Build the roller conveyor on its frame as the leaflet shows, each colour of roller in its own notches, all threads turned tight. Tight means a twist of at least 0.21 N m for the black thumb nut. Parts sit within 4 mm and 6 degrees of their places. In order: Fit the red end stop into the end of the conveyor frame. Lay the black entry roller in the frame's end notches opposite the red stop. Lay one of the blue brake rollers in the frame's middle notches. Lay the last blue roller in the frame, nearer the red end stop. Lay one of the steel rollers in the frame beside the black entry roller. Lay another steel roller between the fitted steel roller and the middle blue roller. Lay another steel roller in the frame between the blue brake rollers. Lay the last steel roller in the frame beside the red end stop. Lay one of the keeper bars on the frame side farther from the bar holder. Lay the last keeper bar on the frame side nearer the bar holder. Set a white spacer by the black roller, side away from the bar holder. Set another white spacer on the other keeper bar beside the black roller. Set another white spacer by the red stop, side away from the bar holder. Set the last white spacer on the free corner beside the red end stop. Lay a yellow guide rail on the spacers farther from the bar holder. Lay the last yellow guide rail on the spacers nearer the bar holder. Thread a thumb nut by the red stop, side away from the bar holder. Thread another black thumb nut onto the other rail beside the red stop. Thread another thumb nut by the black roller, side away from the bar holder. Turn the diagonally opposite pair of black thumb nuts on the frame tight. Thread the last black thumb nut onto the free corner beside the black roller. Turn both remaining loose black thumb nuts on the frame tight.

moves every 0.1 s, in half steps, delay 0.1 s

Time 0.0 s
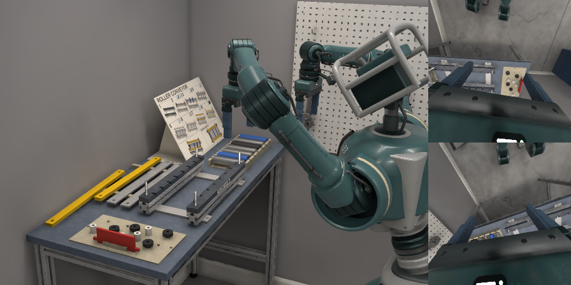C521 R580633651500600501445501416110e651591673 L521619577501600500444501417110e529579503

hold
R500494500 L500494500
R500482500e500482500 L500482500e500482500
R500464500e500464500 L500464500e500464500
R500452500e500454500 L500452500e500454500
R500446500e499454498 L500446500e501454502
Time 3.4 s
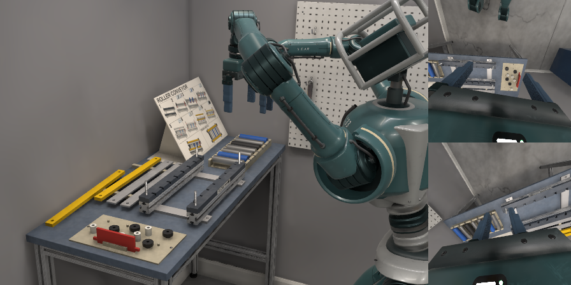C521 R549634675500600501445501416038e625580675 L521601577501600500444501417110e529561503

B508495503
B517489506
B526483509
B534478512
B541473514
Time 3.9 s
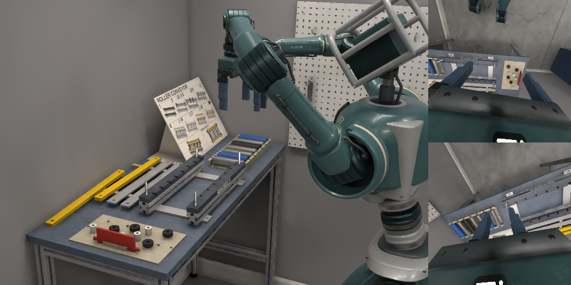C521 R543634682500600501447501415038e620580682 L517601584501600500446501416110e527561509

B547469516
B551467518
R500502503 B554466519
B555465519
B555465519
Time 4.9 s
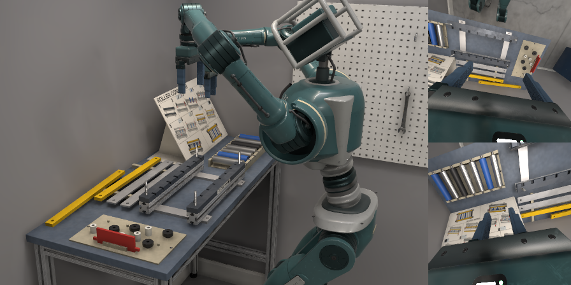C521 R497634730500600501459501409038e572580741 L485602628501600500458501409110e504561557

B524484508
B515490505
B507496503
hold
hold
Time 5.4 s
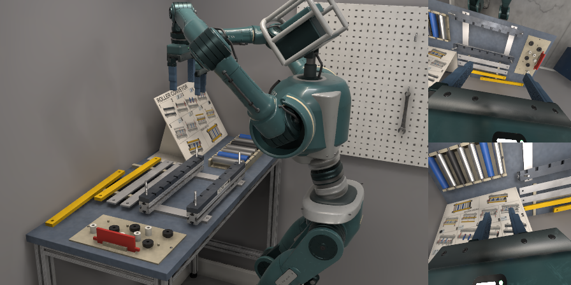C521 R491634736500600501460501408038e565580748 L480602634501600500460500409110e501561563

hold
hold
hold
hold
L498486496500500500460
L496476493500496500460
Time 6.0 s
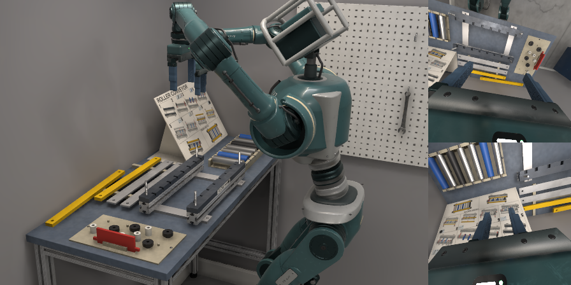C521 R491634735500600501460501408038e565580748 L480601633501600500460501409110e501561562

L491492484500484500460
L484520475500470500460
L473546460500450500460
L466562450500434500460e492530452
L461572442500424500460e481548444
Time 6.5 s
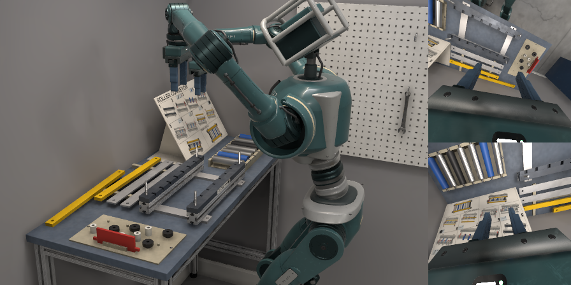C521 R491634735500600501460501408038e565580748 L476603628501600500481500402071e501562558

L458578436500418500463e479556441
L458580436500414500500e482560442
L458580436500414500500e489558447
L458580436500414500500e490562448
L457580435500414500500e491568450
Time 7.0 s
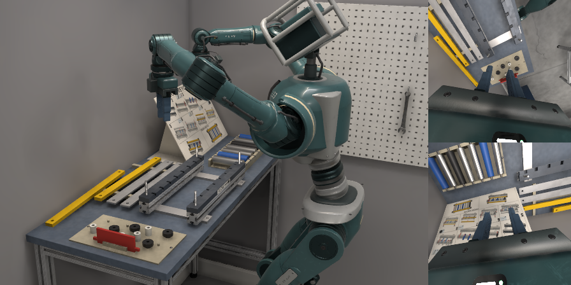C521 R491634735500600501460501408038e565580748 L464626610501600501560500420025e496580540

L457580435500414500500e496566455
L458580436498414501500e498568460
L458580436498414501500e502566462
L457580435500414500500e505562468
L457580435500414500500e509554470
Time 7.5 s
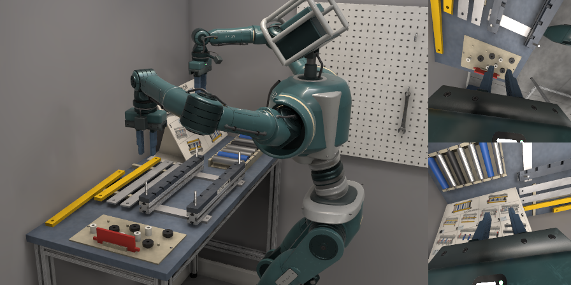C521 R491634735500600501460501408038e565580748 L453648592500600500599500486025e496598529

L458580436498414501500e511550474
L458580436499414503500
L458578436498414501500
L460574440500420500500
L463570445500426500500
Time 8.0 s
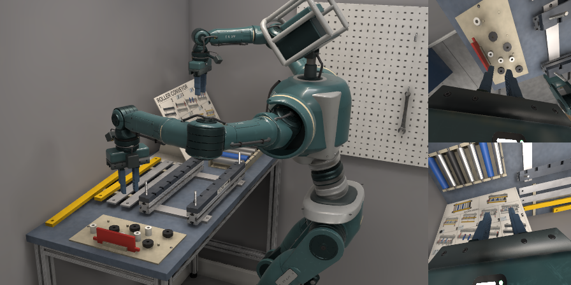C521 R491634735500600501460501408038e565580748 L442669575501600500579500561025e498608525

L470566453498434501500
L476558461499444503500
L485542476499464503500
L491526487500482500500
L496514497
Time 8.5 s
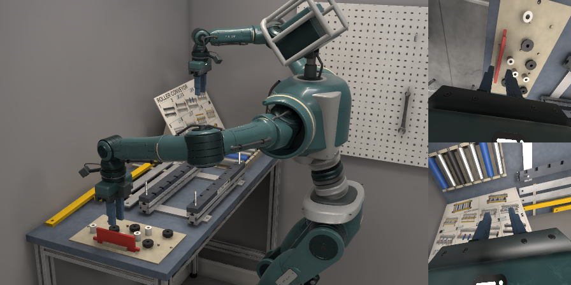C521 R491634735500600501460501408038e565580748 L436684565500600500541500591025e497611525

L500506500e503512496
Le503512496
L500500500
L498500501
hold
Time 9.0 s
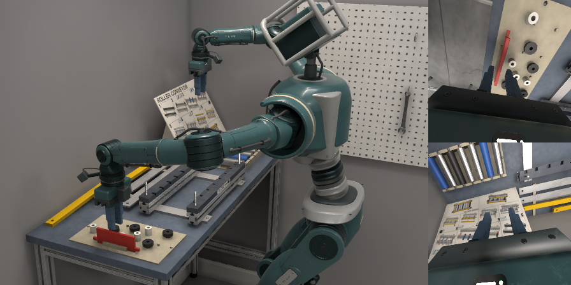C521 R491634735500600501460501408038e565580748 L435685565500600500540500592025e497613525

L500504500
L499516503501502502500
L497532506
L497540506
L497540504
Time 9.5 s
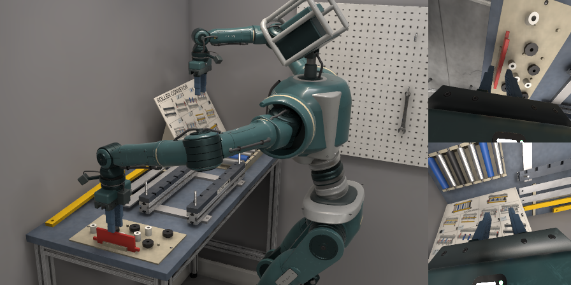C521 R491634735500600501460501408038e565580748 L435690565500600500541500591025e496614526

L500530500
L499520498
L500510500
L500504500
hold
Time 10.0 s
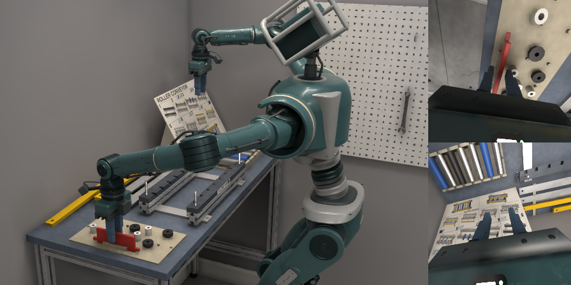C521 R491634735500600501460501408038e565580748 L435696566500600500541500591025e495615527

L500500500
hold
hold
L500500500500500500475
hold
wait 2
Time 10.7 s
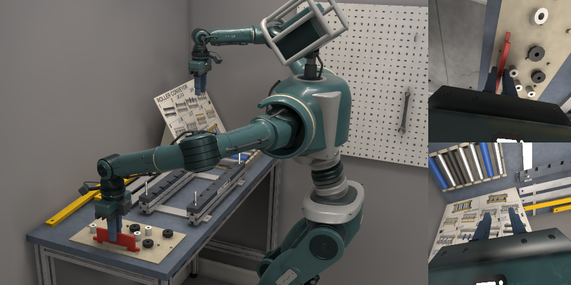C521 R491634735500600501460501408038e565580748 L435696566500600500541500591007e495615527

hold
hold
L500488500
L500464500
L500436500
L502414499e516482487
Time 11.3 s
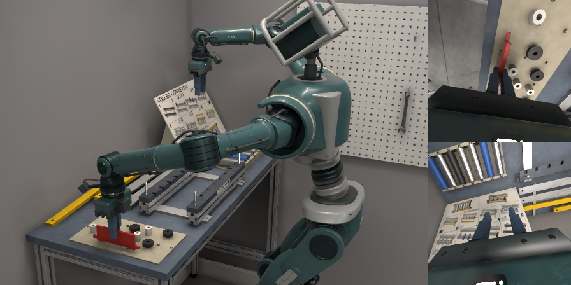C521 R491634735500600501460501408038e565580748 L435691566500600500541500591006e496614526

L503400501e513476491
L503394505e509476495
L511400519e504478500
L525412541
L537438564
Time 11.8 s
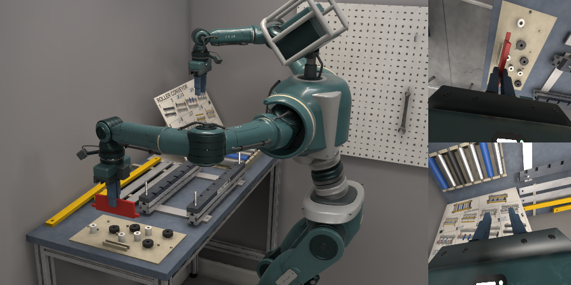C521 R491634735500600501460501408038e565580748 L437665568499600501541500591006e498608525

L547472581
L552498590
L553510592
L552512595e475480530
L554514594e472478536
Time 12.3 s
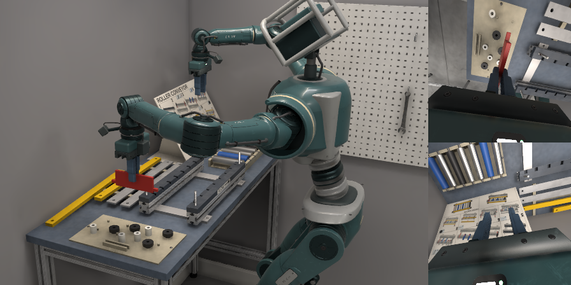C521 R491634735500600501460501408038e565580748 L448660588499600500541500591006e495605529

L554514594e468480545
L554516594e464484554
L552514595e464482559
L553514592e464480568
L553514592e467480573
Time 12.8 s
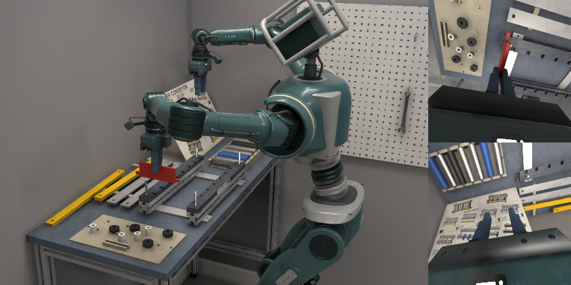C521 R491634735500600501460501408038e565580748 L464664616500600500541500591006e483599546

L554514594
L553514592
L551514593
L551514593
L553512592e488490598
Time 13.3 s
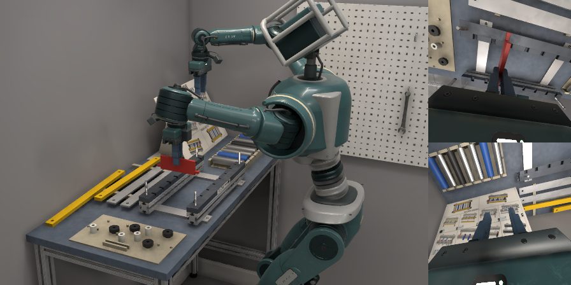C521 R491634735500600501460501408038e565580748 L478668641500600500541500591006e476596570

L554514594
L554514594
L553514592
L552514590
L550514587
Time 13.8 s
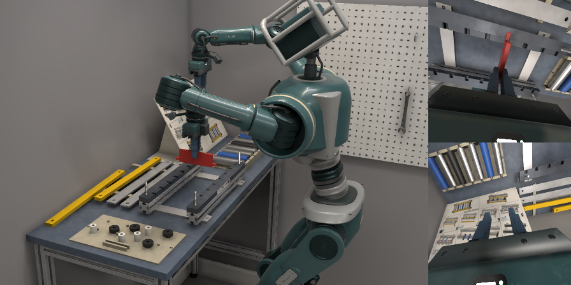C521 R491634735500600501460501408038e565580748 L492672665501600500541500591006e476597597

L543512579
L536510565
L531508552
L527508545
L523508542501500502500
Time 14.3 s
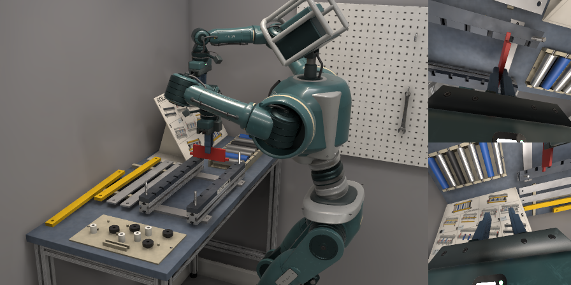C521 R491634735500600501460501408038e565580748 L502675684501600500541500591006e481600615

L522512540
L520516537
L515518528
L508514514
L502510504
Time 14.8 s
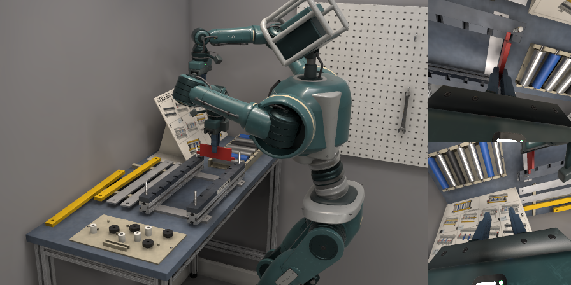C521 R491634735500600501460501408038e565580748 L507679693500600500541500591006e485603624

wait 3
L500500500
hold
hold
L500502500
L503506501
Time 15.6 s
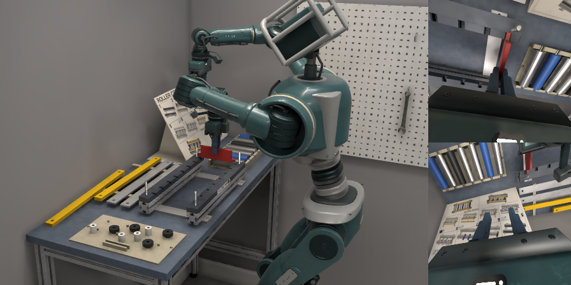C521 R491634735500600501460501408038e565580748 L507680693500600500541500591006e485603624

L503510501499500498500
L503510501
L502510499
L502510499
L502510499
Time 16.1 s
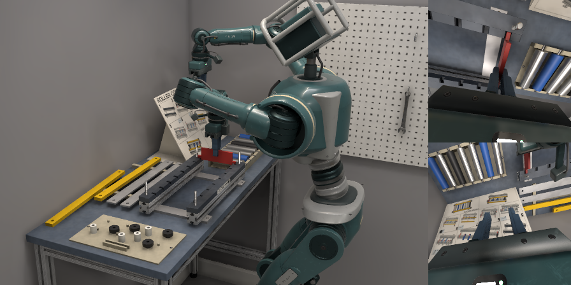C521 R491634735500600501460501408038e565580748 L508683693501600500541500591006e485605625

L500510500
L500510500
L500510500
L500508500
hold
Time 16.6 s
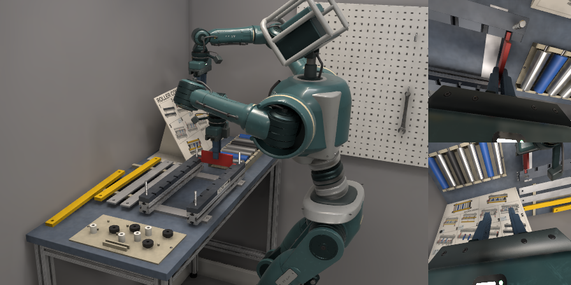C521 R491634735500600501460501408038e565580748 L508685693501600500541500591006e485606625

hold
L500500500
hold
hold
hold
L500500500500500500520
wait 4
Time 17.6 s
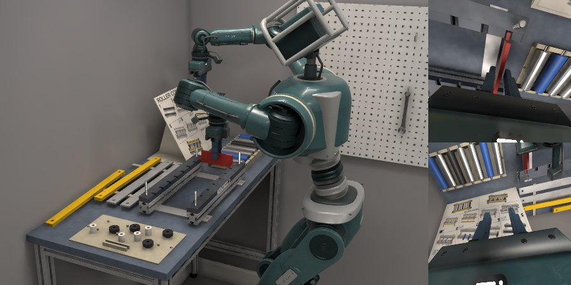C521 R491634735500600501460501408038e565580748 L508685693501600500541500591026e485606625

hold
L500492500
L500474500
L496458497
L489456492
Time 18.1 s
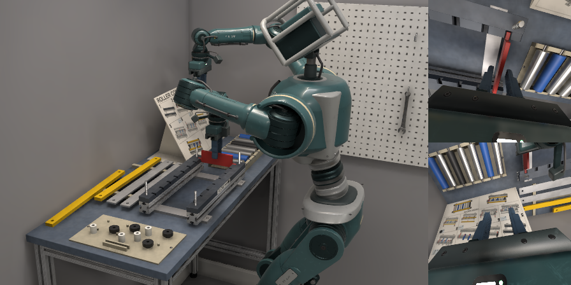C521 R491634735500600501460501408038e565580748 L508682693501600500541500591026e485605625

L472462483
L452472471
L434476459
L420474450
L414472447
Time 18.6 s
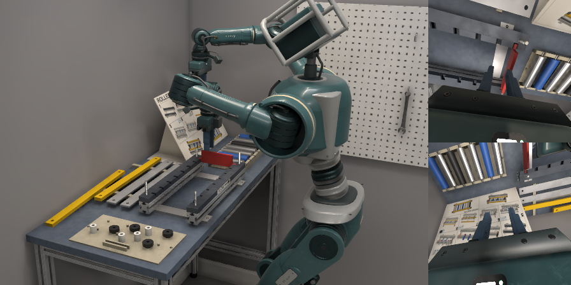C521 R491634735500600501460501408038e565580748 L496672686501600500541500591026e480600612

L413472445
L411472446
L410470444
L414472447
L420474450
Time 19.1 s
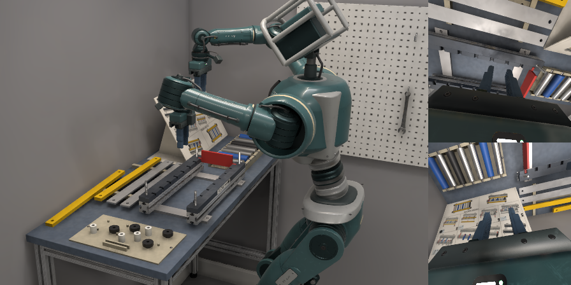C521 R491634735500600501460501408038e565580748 L475665672501600500541500591026e476598598

L431478458
L446482468
L459488475
L465490478
L466492480
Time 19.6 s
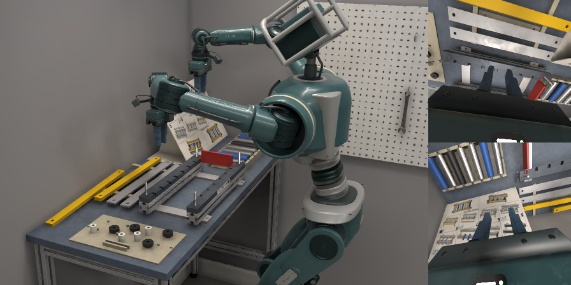C521 R491634735500600501460501408038e565580748 L457660661501600500541500591026e474598588

L465492478
L466496480
L472504481
L479510486
L490510494
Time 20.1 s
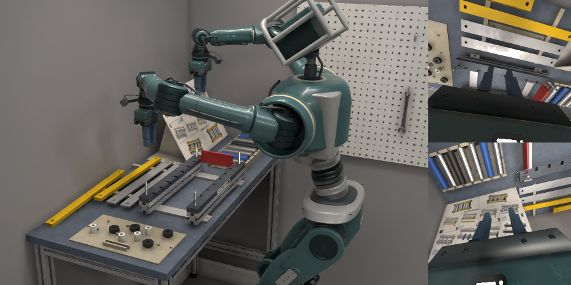C521 R491634735500600501460501408038e565580748 L449659656500600500541500591026e474599585

L497506499
hold
hold
hold
B500502500
B501507500
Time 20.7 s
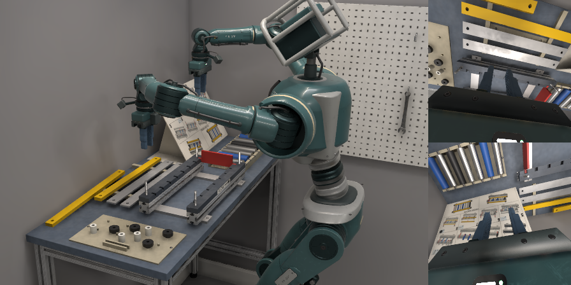C521 R491634735500600501460501408038e565580748 L448660656500600500541500591026e474600585

B503513500
B504519500
B505524500
B505528500
B506531500
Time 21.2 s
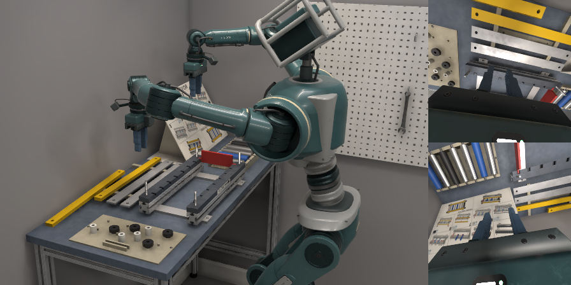C521 R485634728500600501460501408038e561580741 L443660648500600500541500591026e469599579

B507534500
B507536499
B507536499
B507536500
B507535500
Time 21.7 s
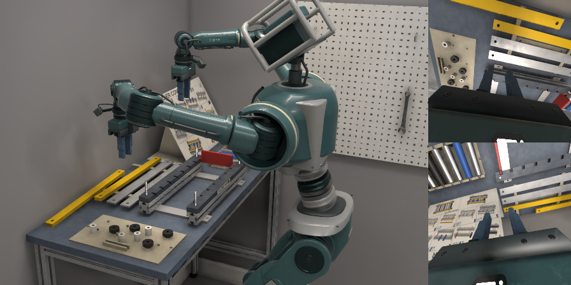C521 R474634711500600501460501408038e548580723 L431660631500600500541500591026e457599560

B507533500
B506529500
B505525500
B504521500
B503516500
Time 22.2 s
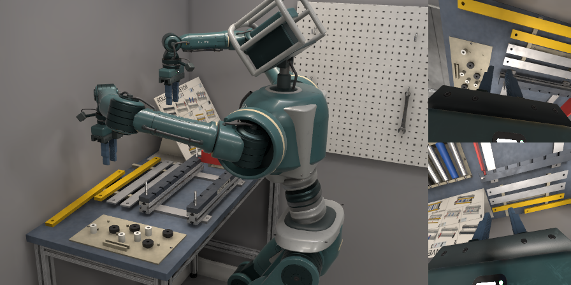C521 R465634698500600501460501408038e539580710 L422660619500600500541500591026e448600548

B502510500
hold
hold
hold
hold
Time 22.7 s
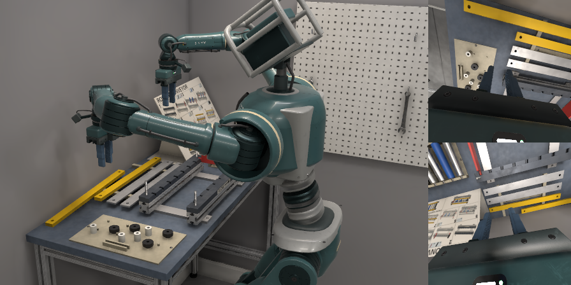C521 R463634696500600501460501408038e538580708 L421660617500600500541500591026e446600546

hold
hold
hold
R504484503
R507474505500504500500
R517486514500518500500
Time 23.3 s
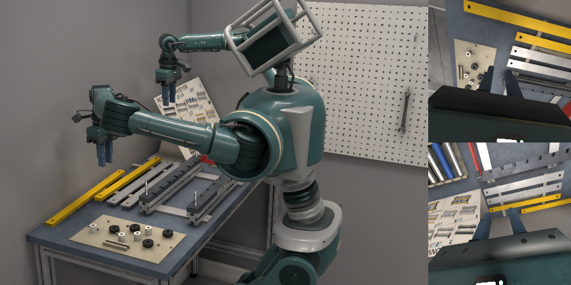C521 R464632696500600501460501408038e539579708 L421660617500600500541500591026e446599546

R530510525500534500500
R545530539500554500500
R559542550500570500500e559528536
R569550558499582498500e569542542
R572554561499588498500e573552542
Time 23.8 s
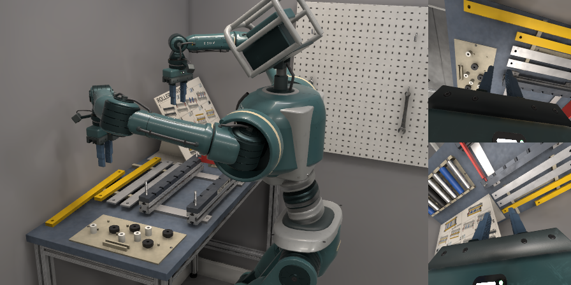C521 R475638706500600501424501435038e552584716 L421660617500600500541500591026e446600546

R573556562500590500500e575556536
R573556562500590500500e575560529
R573554562500590500500e574564523
R573554562499590498500e573564517
R573554562499590498500
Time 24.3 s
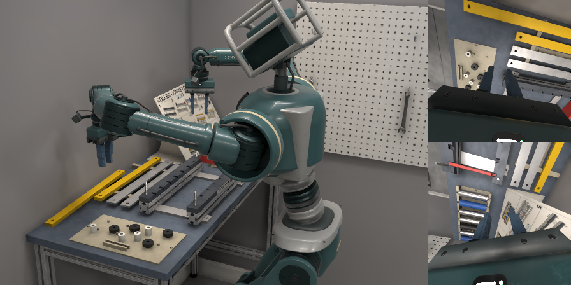C521 R494653723500600500401500512038e572601724 L421660617500600500541500591026e446599546

R573556562500590500500
R573556562500590500500
R573556562500592500500
R574554564499592498500
R573554562499588498500
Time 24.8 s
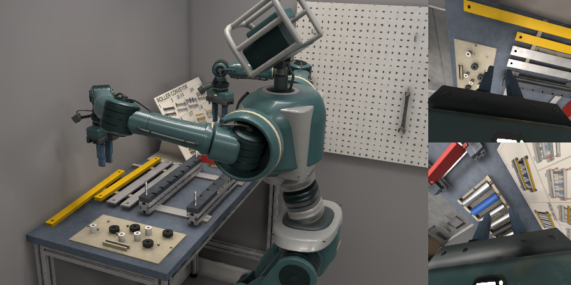C521 R514667739500600500443500582038e589614723 L421660617500600500541500591026e446599546

R569550558500584500500
R561546553500578500500
R553542546500566500500
R547538540500558500500
R543538536502554499500
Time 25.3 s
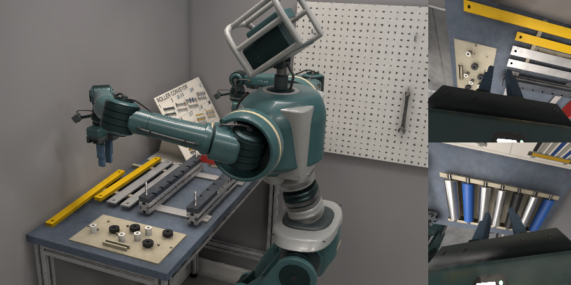C521 R531680754500600499510501600038e599621719 L421660617500600500541500591026e446599546

R536536533502550499500
R523532521500534500500
R513524511500516500500
R505514504
R501506502500500500500
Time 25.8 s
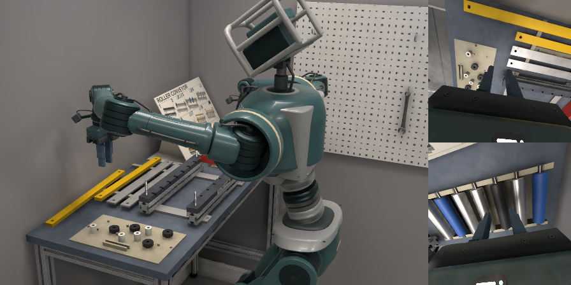C521 R538688760500600500541500591038e600622718 L421660617500600500541500591026e446599546

hold
hold
hold
R505518497501498497500
R510536497
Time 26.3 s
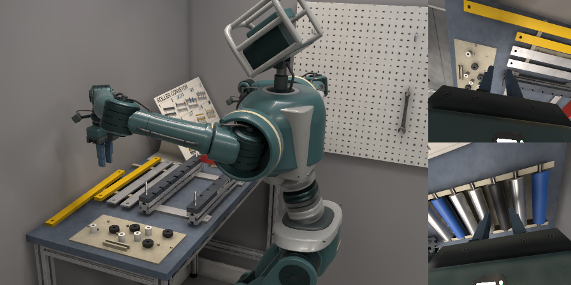C521 R538689760500600500540500591038e600622719 L421660617500600500541500591026e446599546

R509548500501498497500
R504546500
R502536499
R500524500
R500512500
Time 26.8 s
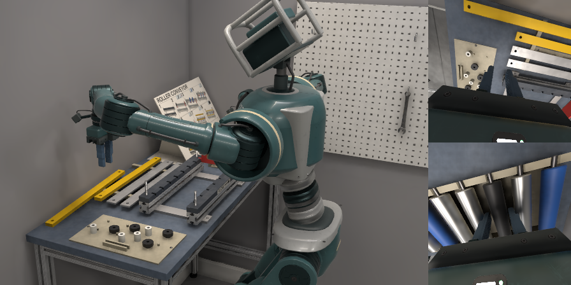C521 R540700760502600501539499592038e598621719 L421660617500600500541500591026e446599546

R500506500
hold
hold
hold
R500500500500500500462
hold
